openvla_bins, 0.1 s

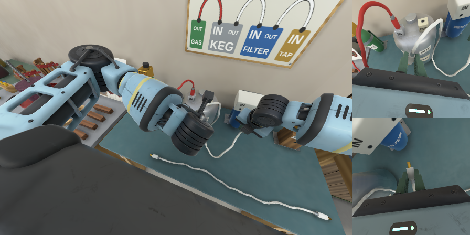R 303 52 527, 17 34 92, 69 63 -36, 17. L 69 -11 454, 17 -22 96, 77 64 1, 17. Base. Camera 604, 0 -64 -77

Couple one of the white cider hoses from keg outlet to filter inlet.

125 124 127 130 122 121 0 136 118 125 131 134 117 0 128 128 128
